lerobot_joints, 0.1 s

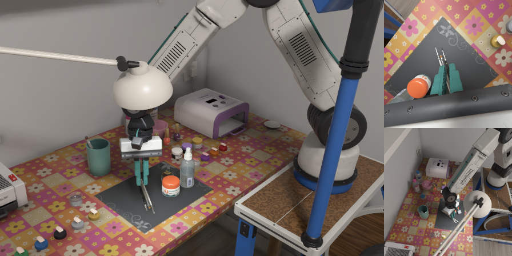R joints -43 30 114 22 41 59, 587 368 84, -19 15 -97, 55 84 2, 8. Camera -125 968 731, 59 -67 -46, -73 -68 4
{"j1.pos": -42.7, "j2.pos": 29.9, "j3.pos": 113.9, "j4.pos": 21.6, "j5.pos": 40.9, "j6.pos": 58.7, "grip.pos": 7}

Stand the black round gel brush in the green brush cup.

{"j1.pos": -45.6, "j2.pos": 32.3, "j3.pos": 115.2, "j4.pos": 18.9, "j5.pos": 36.9, "j6.pos": 60.2, "grip.pos": 8}
